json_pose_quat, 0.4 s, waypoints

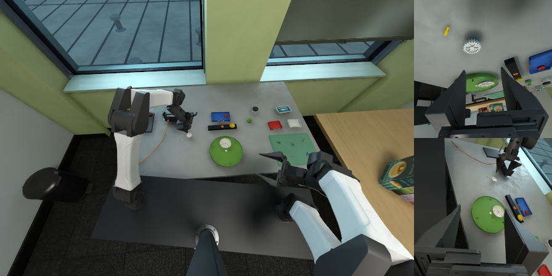R 212 -182 262, 36 80 -47, 93 -25 29, 75. L 478 153 84, -7 -53 -84, 97 -25 8, 60. Camera 20 5 769, 50 4 -87, 8 -100 0
{"right": {"position": [0.212, -0.182, 0.262], "rotation": [0.203, -0.634, -0.579, -0.471], "gripper": 0.075}, "left": {"position": [0.478, 0.153, 0.084], "rotation": [0.200, 0.765, 0.580, -0.195], "gripper": 0.060}}

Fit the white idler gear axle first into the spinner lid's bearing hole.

{"left": {"position": [0.475, 0.149, 0.065], "rotation": [0.184, 0.777, 0.566, -0.206]}}
